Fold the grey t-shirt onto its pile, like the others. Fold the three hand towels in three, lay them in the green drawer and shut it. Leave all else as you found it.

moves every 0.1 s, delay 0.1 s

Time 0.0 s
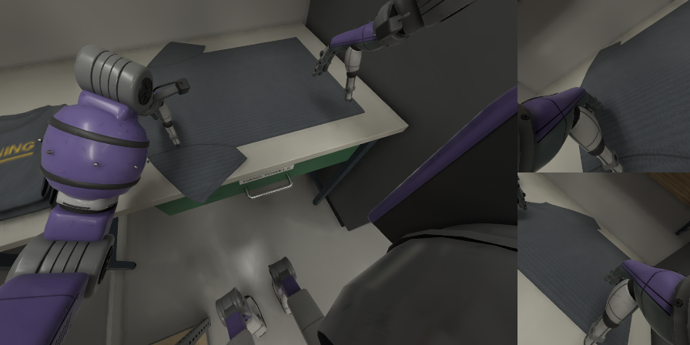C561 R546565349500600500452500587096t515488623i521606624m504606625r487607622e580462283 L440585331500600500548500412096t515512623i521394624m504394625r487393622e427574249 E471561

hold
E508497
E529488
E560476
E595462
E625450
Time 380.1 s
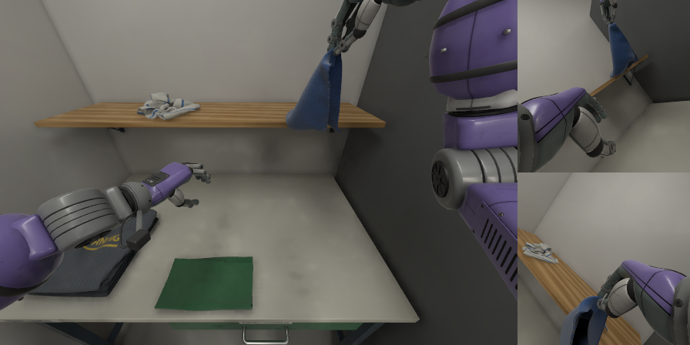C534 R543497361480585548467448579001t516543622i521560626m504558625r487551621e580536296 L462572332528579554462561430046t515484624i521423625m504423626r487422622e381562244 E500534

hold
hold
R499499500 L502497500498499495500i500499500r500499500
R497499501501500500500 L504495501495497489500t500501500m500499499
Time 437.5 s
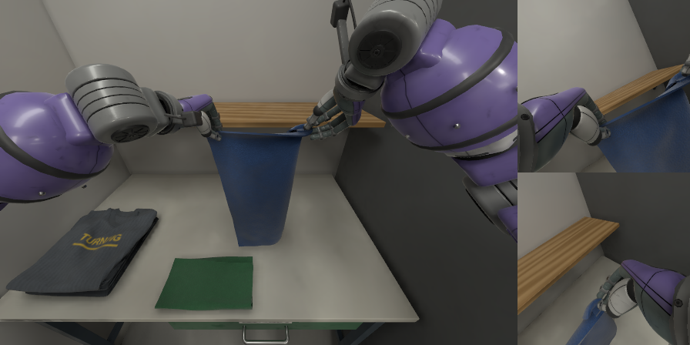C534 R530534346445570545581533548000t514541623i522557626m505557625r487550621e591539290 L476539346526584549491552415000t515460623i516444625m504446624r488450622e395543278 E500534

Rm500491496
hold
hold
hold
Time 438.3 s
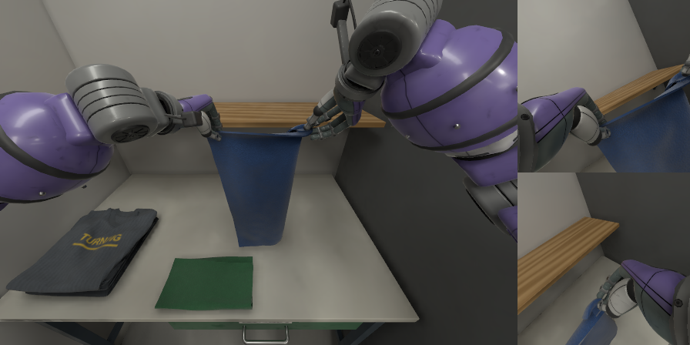C534 R531535346445570545581533548000t514541623i522557626m504556625r487550621e591539290 L476539346526584549491552415000t515460623i516444625m504446624r488450622e395543278 E500534

hold
hold
hold
hold
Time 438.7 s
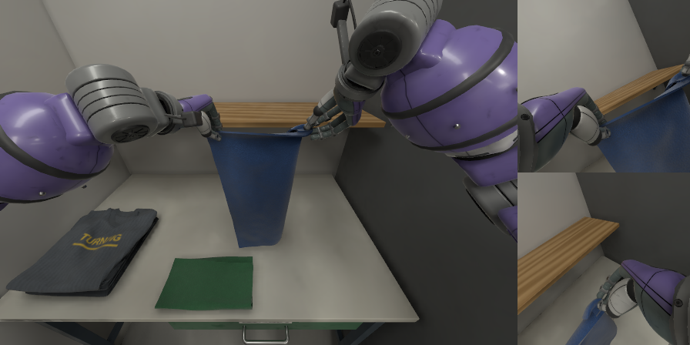C534 R531535346445570545581533548000t514541623i522557626m504556625r487550621e591539290 L476539346526584549491552415000t515460623i516444625m504446624r488450622e395543278 E500534

hold
hold
hold
hold
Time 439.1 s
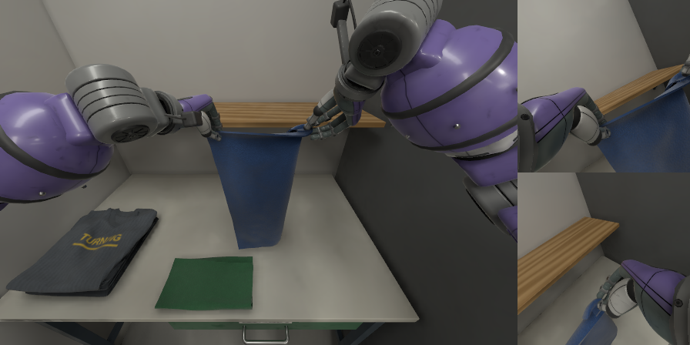C534 R531535346445570545581533548000t514541623i522557626m504556625r487550621e591539290 L476539346526584549491552415000t515460623i516444625m504446624r488450622e395543278 E500534

hold
hold
hold
hold
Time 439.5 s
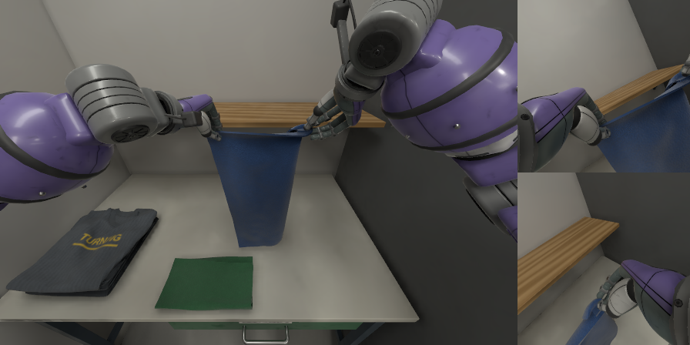C534 R531535346445570545581533548000t514541623i522557626m504556625r487550621e591539290 L476539346526584549491552415000t515460623i516444625m504446624r488450622e395543278 E500534

hold
hold
hold
hold
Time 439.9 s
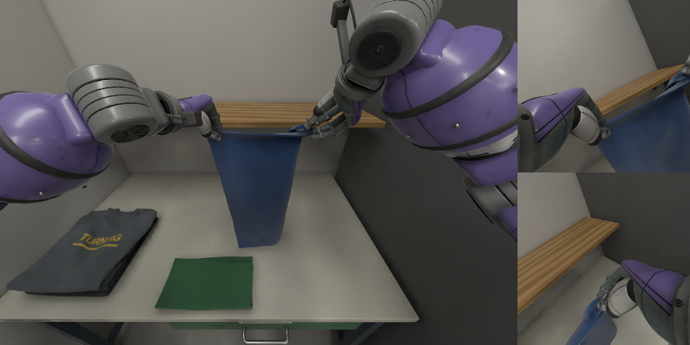C534 R531535346445570545581533548000t514541623i522557626m504556625r487550621e591539290 L476539346526584549491552415000t515460623i516444625m504446624r488450622e395543278 E500534

hold
hold
hold
hold
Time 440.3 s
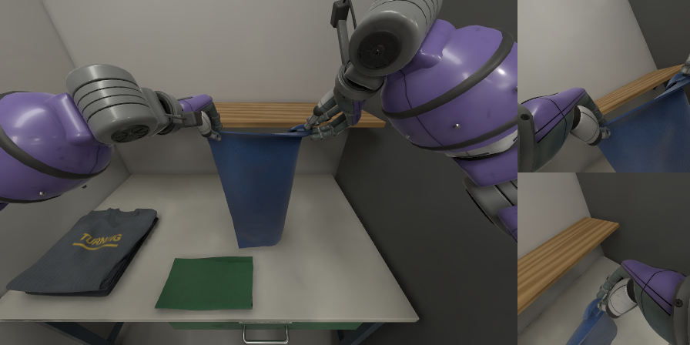C534 R531535346445570545581533548000t514541623i522557626m504556625r487550621e591539290 L476539346526584549491552415000t515460623i516444625m504446624r488450622e395543278 E500534

hold
hold
hold
hold
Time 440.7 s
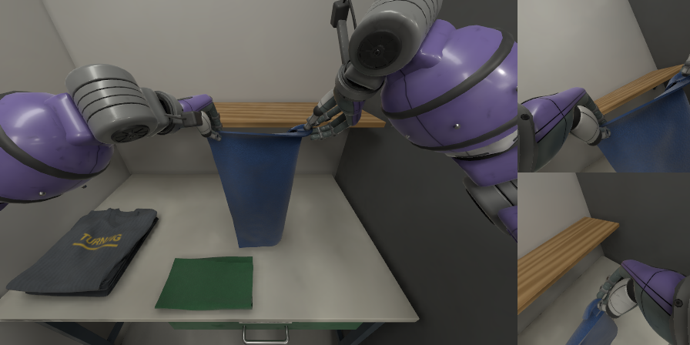C534 R531535346445570545581533548000t514541623i522557626m504556625r487550621e591539290 L476539346526584549491552415000t515460623i516444625m504446624r488450622e395543278 E500534

hold
hold
hold
hold
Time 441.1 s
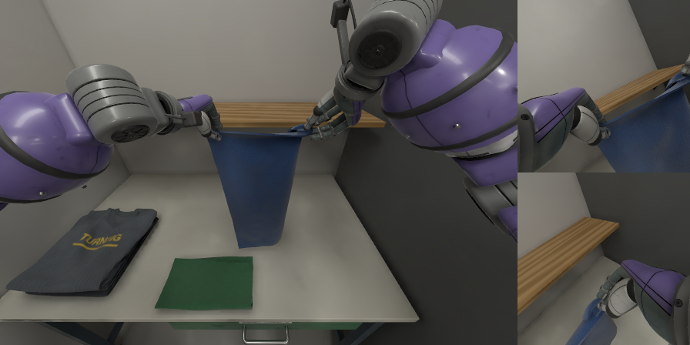C534 R531535346445570545581533548000t514541623i522557626m504556625r487550621e591539290 L476539346526584549491552415000t515460623i516444625m504446624r488450622e395543278 E500534

hold
hold
hold
hold
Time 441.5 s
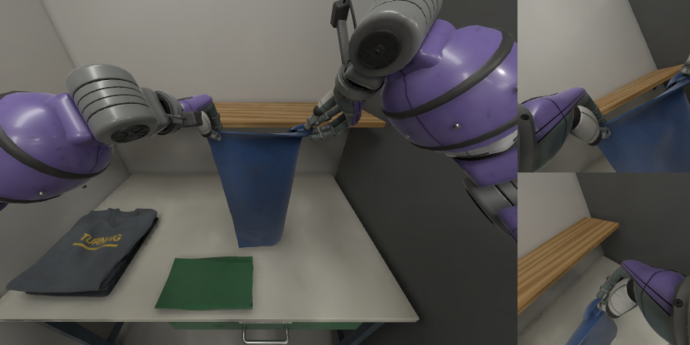C534 R531535346445570545581533548000t514541623i522557626m504556625r487550621e591539290 L476539346526584549491552415000t515460623i516444625m504446624r488450622e395543278 E500534

hold
hold
hold
hold
R499499501495504501500e498489502
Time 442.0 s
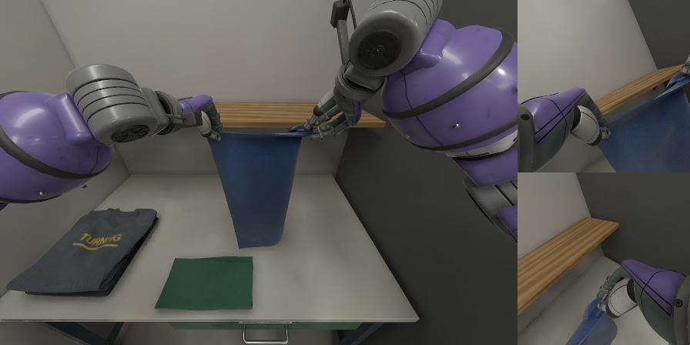C534 R531535346445570545581533548000t514541623i522557626m504556625r487550621e591539290 L476539346526584549491552415000t515460623i516444625m504446624r488450622e395543278 E500534

R499497502490508503500e494480505
R498496503488510503500e493475505 Le499496500
R498497503487510503500e493473503
R498496503487511503500e493472501
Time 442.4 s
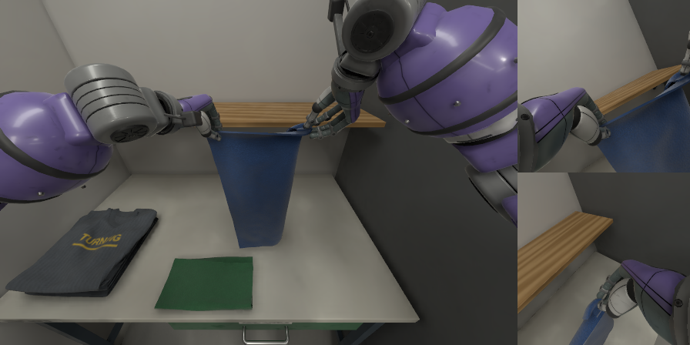C534 R530534346447573542584540537000t514541623i522557626m504556625r487550621e589532291 L476539345525584548491552415000t515460623i516444625m504446624r488450622e395542278 E500534

R499496503487511504500e492474501
R499497503487510504500e491476501
R498497504487510504500e490477501
R498496504488510503500e489477500 L500499500
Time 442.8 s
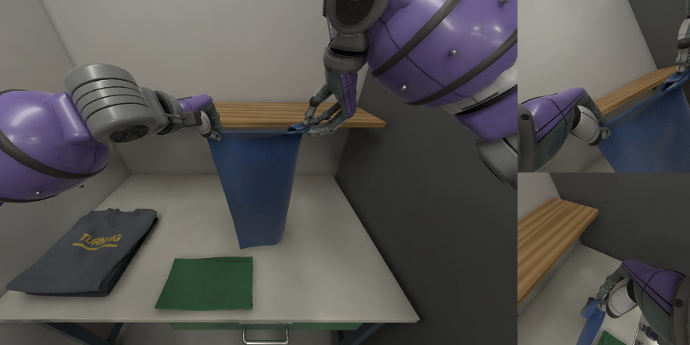C534 R530533347449578536586549516000t513541623i522557626m504557625r487550621e586522292 L476539345526584549491552415000t515460623i516444625m504446624r488450622e395542278 E500534

R498497503488511503500e488479500
R499497503488510503500e487480500
R499497503487510504500e486480500
R499497504487510504500e485481500
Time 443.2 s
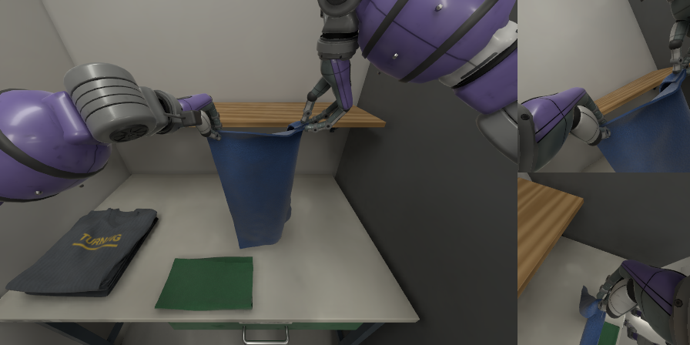C534 R529532348450581529584554494000t513542623i522556626m504557625r487550621e581513292 L476539346526584549491552415000t515460623i516444625m504446624r488450622e395542278 E500534

R499497503488510504500e484482500
R499498502493507502500t506527487i497481492
hold
hold
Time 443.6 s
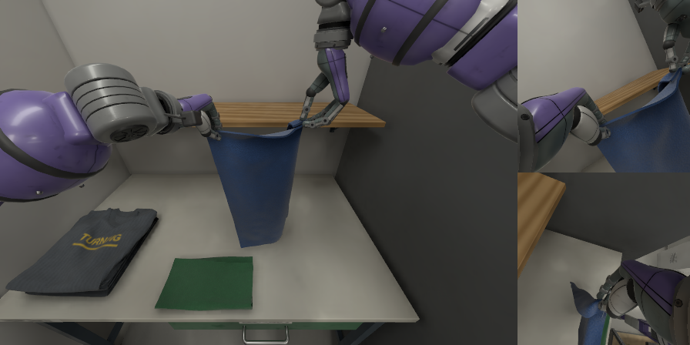C534 R529531350449583523579555475000t512542623i521556626m504557625r487550621e575506292 L476539346526583549491552415000t515460623i516444625m504446624r488450622e395542278 E500534

Rm501490495
Rr500499500
hold
hold
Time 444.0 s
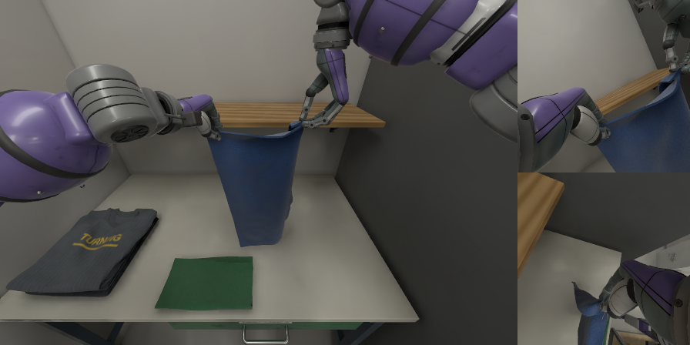C534 R528531350449583523579555474001t510541623i517557626m504557625r487550621e575506293 L476539346526584549491552415000t515460623i516444625m504446624r488450622e395542278 E500534

hold
hold
hold
hold
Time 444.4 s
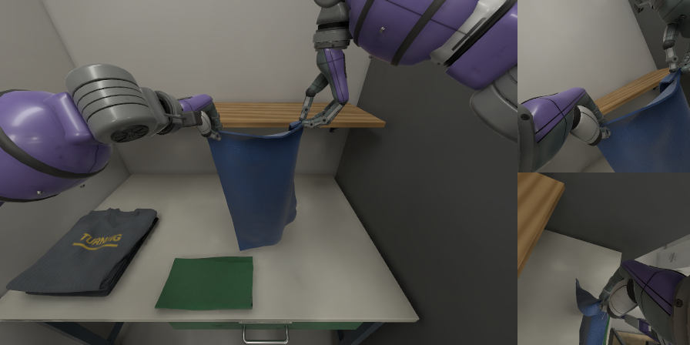C534 R528531350449583523579555474001t510541623i517557626m505557625r487549621e575506293 L476539346526584549491552415000t515460623i516444625m504446624r488450622e395542278 E500534

hold
hold
hold
hold
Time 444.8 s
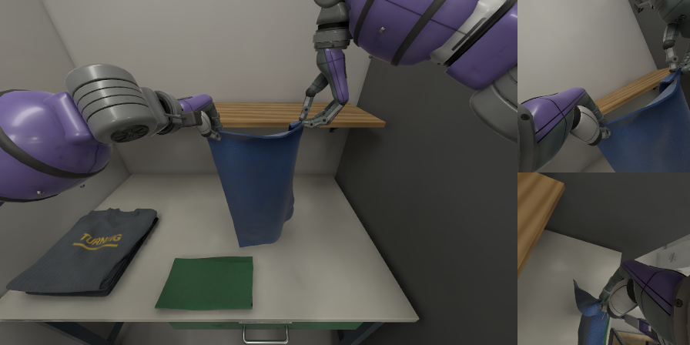C534 R528531350449583523579555474001t510541623i517557626m505557625r487549621e575506293 L476539346526584549491552415000t515460623i516444625m504446624r488450622e395542278 E500534

hold
hold
hold
hold
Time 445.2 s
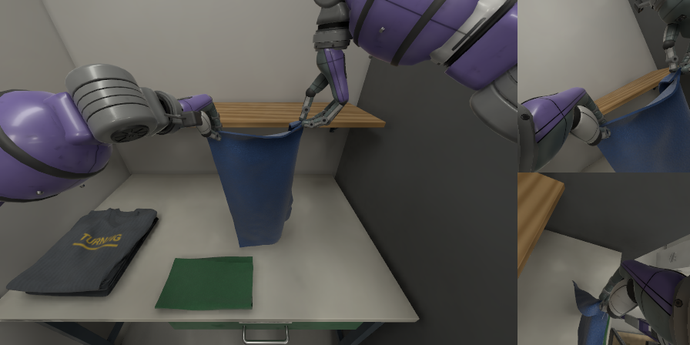C534 R528531350449583523579555474001t510541623i517557626m505557625r487549621e575506293 L476539346526584549491552415000t515460623i516444625m504446624r488450622e395542278 E500534

hold
hold
hold
hold
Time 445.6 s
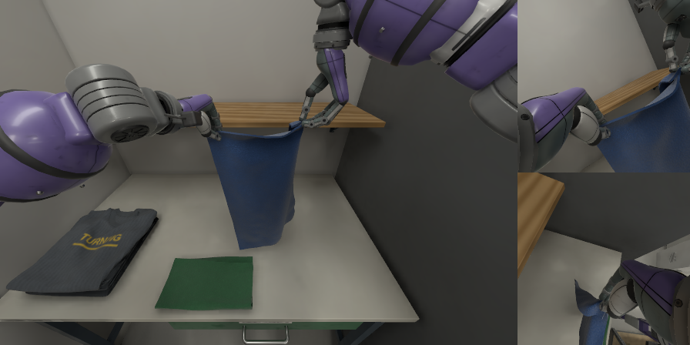C534 R528531350449583523579555474001t510541623i517557626m505557625r487549621e575506293 L476539346526584549491552415000t515460623i516444625m504446624r488450622e395542278 E500534

hold
hold
hold
hold
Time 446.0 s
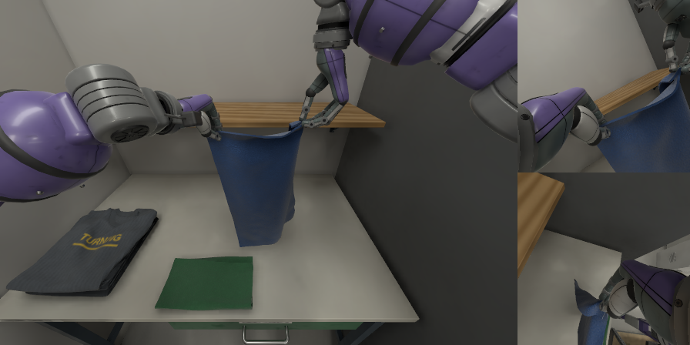C534 R528531350449583523579555474001t510541623i517557626m505557625r487549621e575506293 L476539346526584549491552415000t515460623i516444625m504446624r488450622e395542278 E500534

hold
hold
hold
hold
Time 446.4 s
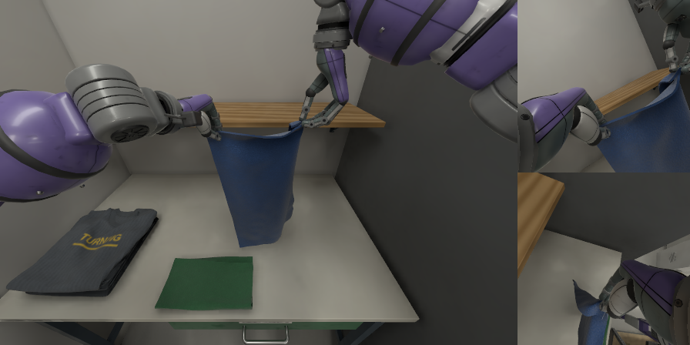C534 R528531350449583523579555474001t510541623i517557626m505557625r487549621e575506293 L476539346526584549491552415000t515460623i516444625m504446624r488450622e395542278 E500534

hold
hold
hold
hold
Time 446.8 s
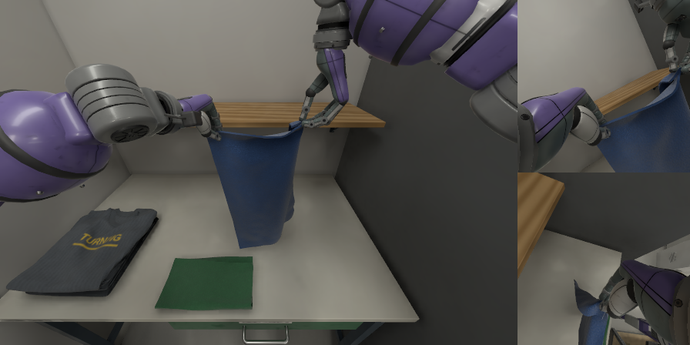C534 R528531350449583523579555474001t510541623i517557626m505557625r487549621e575506293 L476539346526584549491552415000t515460623i516444625m504446624r488450622e395542278 E500534

hold
hold
hold
hold
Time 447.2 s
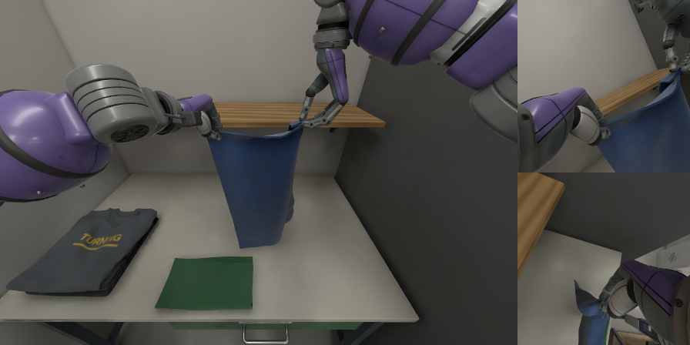C534 R528531350449583523579555474001t510541623i517557626m505557625r487549621e575506293 L476539346526584549491552415000t515460623i516444625m504446624r488450622e395542278 E500534

hold
hold
hold
hold
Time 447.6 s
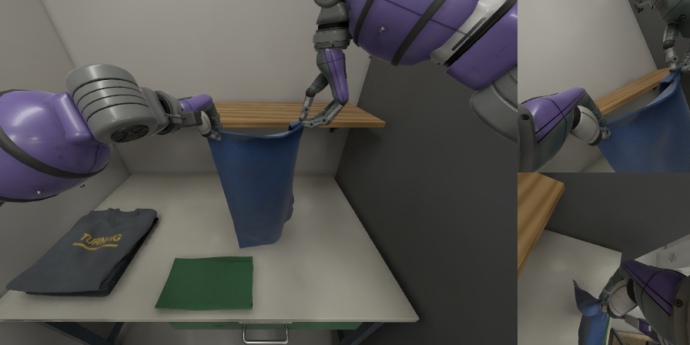C534 R528531350449583523579555474001t510541623i517557626m505557625r487549621e575506293 L476539346526584549491552415000t515460623i516444625m504446624r488450622e395542278 E500534

hold
hold
hold
hold
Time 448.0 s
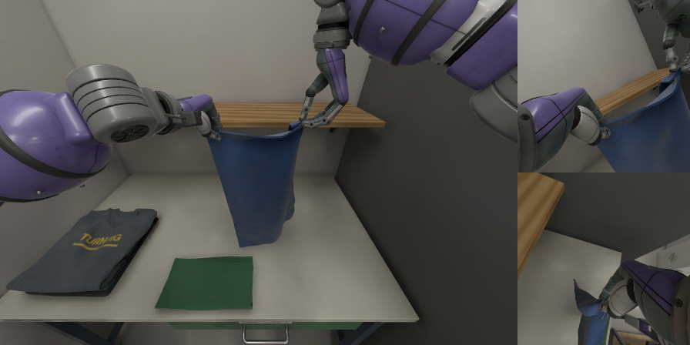C534 R528531350449583523579555474001t510541623i517557626m505557625r487549621e575506293 L476539346526584549491552415000t515460623i516444625m504446624r488450622e395542278 E500534

hold
hold
hold
hold
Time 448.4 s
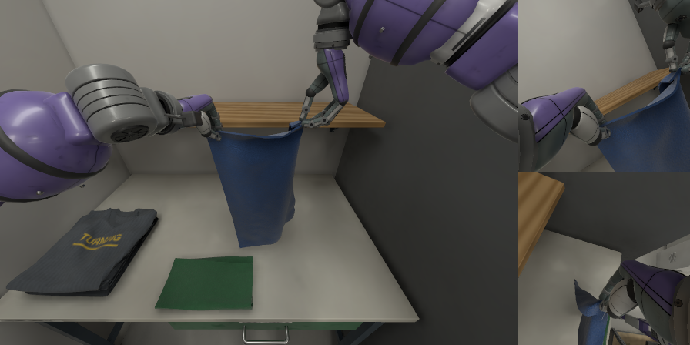C534 R528531350449583523579555474001t510541623i517557626m505557625r487549621e575506293 L476539346526584549491552415000t515460623i516444625m504446624r488450622e395542278 E500534

hold
hold
hold
hold
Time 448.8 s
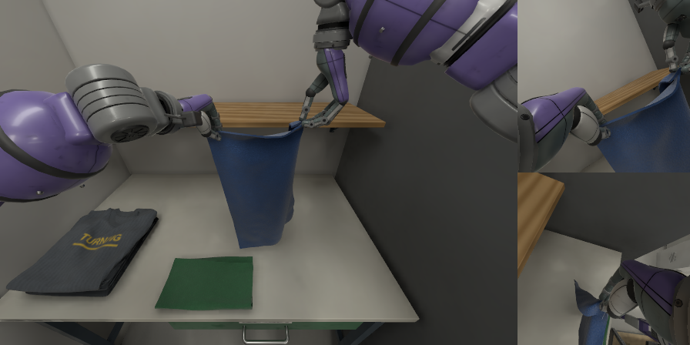C534 R528531350449583523579555474001t510541623i517557626m505557625r487549621e575506293 L476539346526584549491552415000t515460623i516444625m504446624r488450622e395542278 E500534

hold
hold
hold
hold
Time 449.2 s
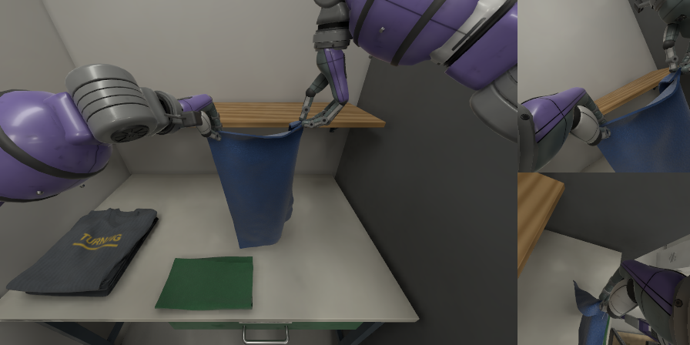C534 R528531350449583523579555474001t510541623i517557626m505557625r487549621e575506293 L476539346526584549491552415000t515460623i516444625m504446624r488450622e395542278 E500534

hold
hold
hold
hold
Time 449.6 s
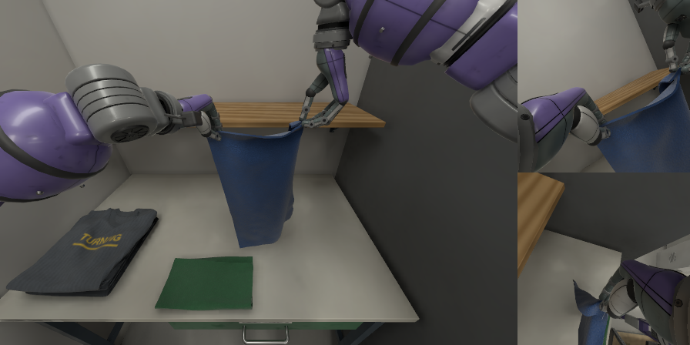C534 R528531350449583523579555474001t510541623i517557626m505557625r487549621e575506293 L476539346526584549491552415000t515460623i516444625m504446624r488450622e395542278 E500534

hold
hold
hold
hold
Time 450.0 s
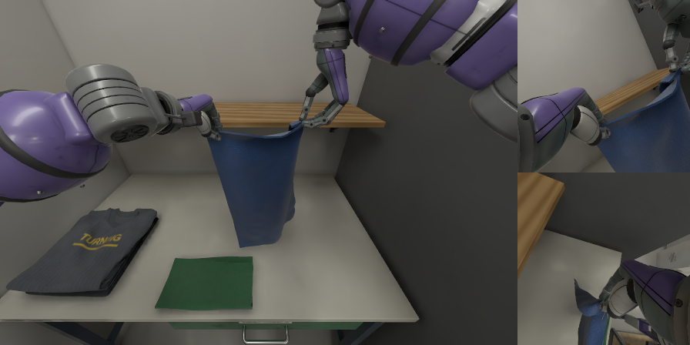C534 R528531350449583523579555474001t510541623i517557626m505557625r487549621e575506293 L476539346526584549491552415000t515460623i516444625m504446624r488450622e395542278 E500534

hold
hold
hold
hold
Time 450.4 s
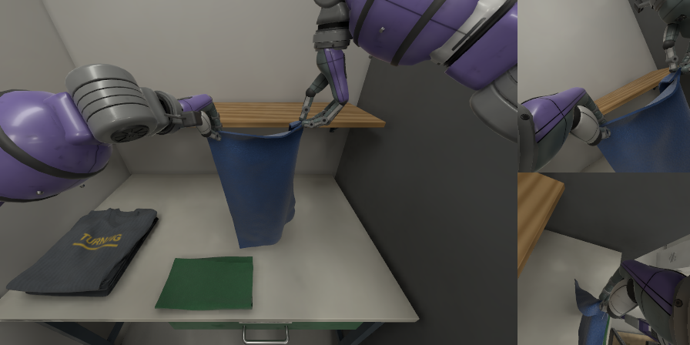C534 R528531350449583523579555474001t510541623i517557626m505557625r487549621e575506293 L476539346526584549491552415000t515460623i516444625m504446624r488450622e395542278 E500534

hold
hold
hold
hold
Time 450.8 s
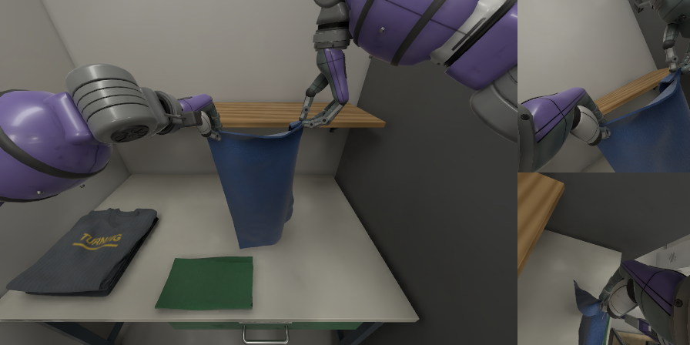C534 R528531350449583523579555474001t510541623i517557626m505557625r487549621e575506293 L476539346526584549491552415000t515460623i516444625m504446624r488450622e395542278 E500534

hold
hold
hold
B505499500
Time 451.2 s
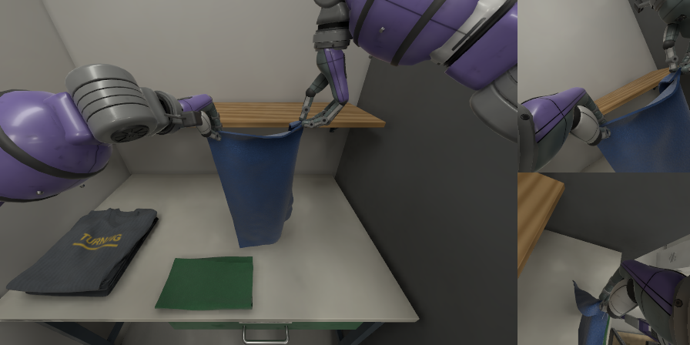C534 R528531350449583523579555474001t510541623i517557626m505557625r487549621e575506293 L476539346526584549491552415000t515460623i516444625m504446624r488450622e395542278 E500534

B517498500
B530497499
R501502506499500500500 B533496499
B524497499
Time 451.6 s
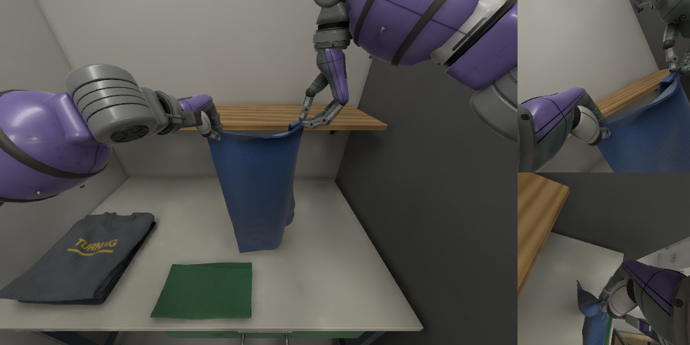C534 R528531350449583523579555475001t510541623i517557626m505557625r487549621e575506292 L476539346526583549491552415000t515460623i516444625m504446624r488450622e395542277 E500534

hold
hold
hold
hold
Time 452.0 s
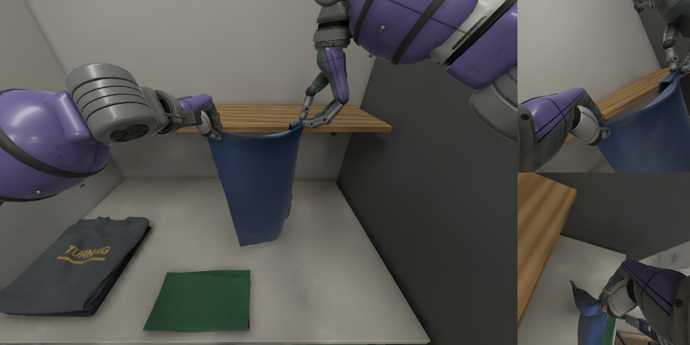C534 R529530350449583523579555474001t510541623i517557626m505557625r487549621e575506293 L476539346526583549491552415000t515460623i516444625m504446624r488450622e395542279 E500534

hold
hold
hold
hold
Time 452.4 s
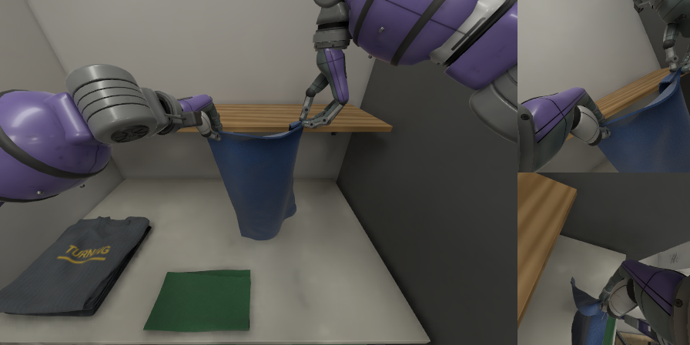C534 R529531349449583523579555474001t510541623i517557626m505557625r487549621e575506292 L476540346526584548491552415000t515460623i516444625m504446624r488450622e395542277 E500534

R500500499
hold
R500500501
hold
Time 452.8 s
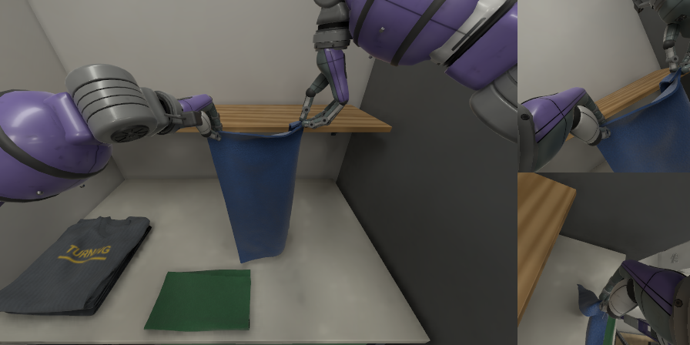C534 R529531350450583523579555474001t510541623i517557626m505557625r487549621e575506292 L476539346526584549491552415000t515460623i516444625m504446624r488450622e395542278 E500534

L500499499
hold
R504500504501500500500 L503500504
R509501509502500500500e503495496 L508500510
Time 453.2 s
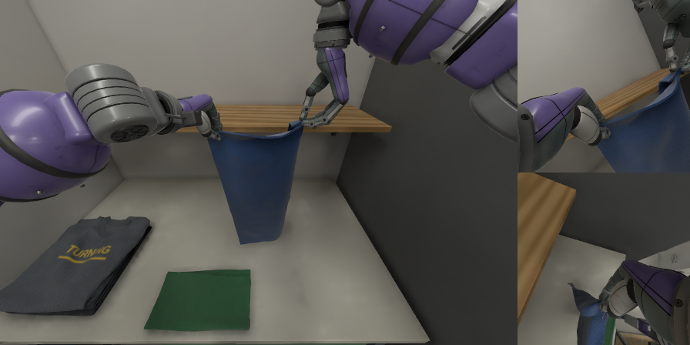C534 R529531350449583523579555474001t510541623i517557626m505557625r487549621e575506293 L476539346526584549491552415000t515460623i516444625m504446624r488450622e395542278 E500534

R513501512502500500500e504491494 L513500514499500501500
R515499513503499500500e504490494 L514499515
R515501514e503494495 L514500515499499501500
R514499513503500501500e503492495 L513498514
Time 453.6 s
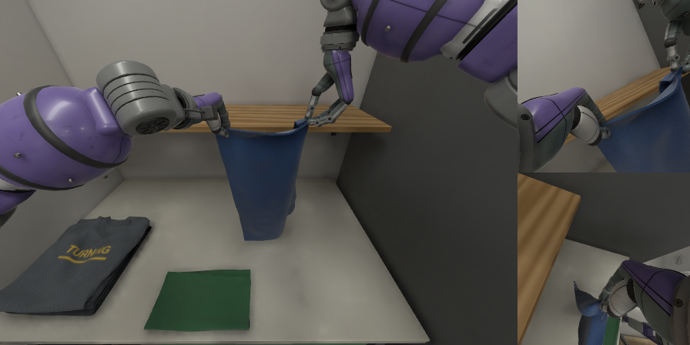C534 R534531354449582525580556477001t510541623i517557626m505557625r487549621e576504291 L480539351525584548491551414000t515460623i516444625m504446624r488450622e400542283 E500534

R514500513503500501500e502494496 L513499514500499501500
R515500513503500500500 L513500515
R514500513503500500500 L513500515499500501500
R514501514503500500500 L513501515499500501500
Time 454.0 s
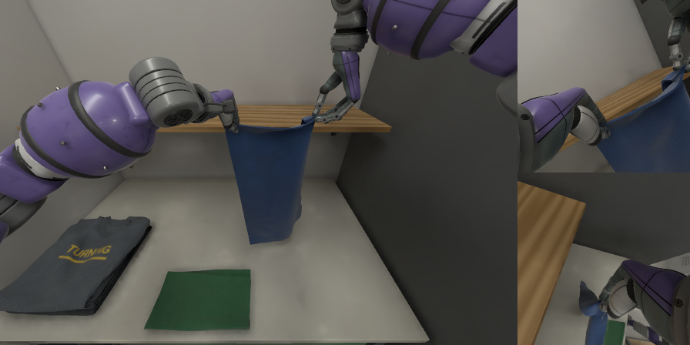C534 R539531360449581528579557479001t510541623i517557626m505557625r487549621e577502290 L486539358523585548491550414000t515460623i516444625m504446624r488450622e406541288 E500534

R514501514503500500500 L513499515
R514501513503500500500 L513499515500499500500
R514500513503499500500 L513499515500499501500
R514500513503499500500 L513499514
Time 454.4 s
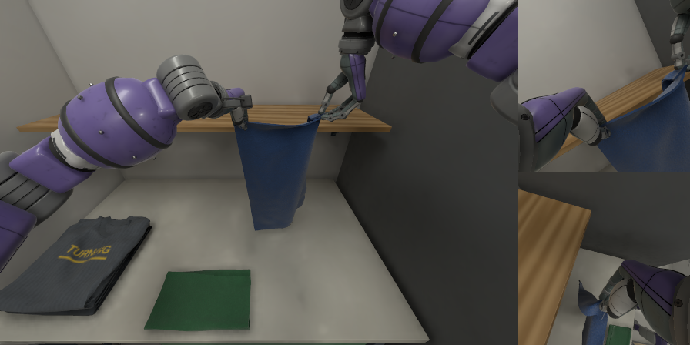C534 R545531366448580531579558481001t510541623i517557626m505557625r487549621e577503290 L491539364522586547491549413000t515460623i516444625m504446624r488450622e413540293 E500534

R514500513503500500500 L513500515499500501500
R514500513503500500500 L513500515
R513500513503500500500 L513499515500499501500
R514501513503500500500 L513499514500499501500
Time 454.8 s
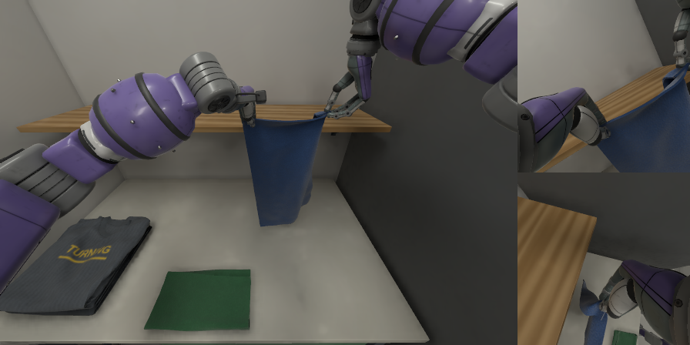C534 R551531371448578533579559484001t510541623i517557626m505557625r487549621e576504291 L497539370521587546491548413000t515460623i516444625m504446624r488450622e420539296 E500534

R510501510 L510499511
R505500505
hold
hold
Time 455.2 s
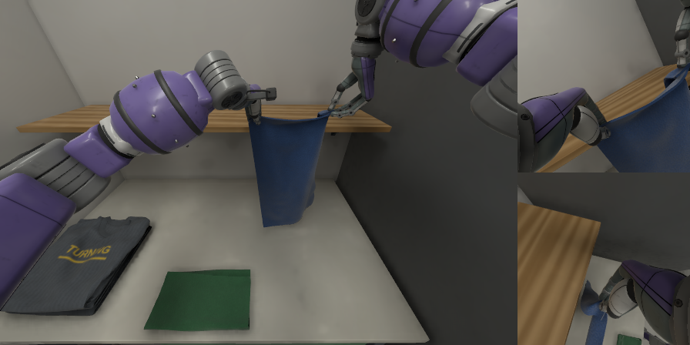C534 R554532375448578535579560486001t510541623i517557626m505557625r487549621e574505292 L500539373520587545491548413000t515460623i516444625m504446624r488450622e425538298 E500534

hold
hold
hold
hold
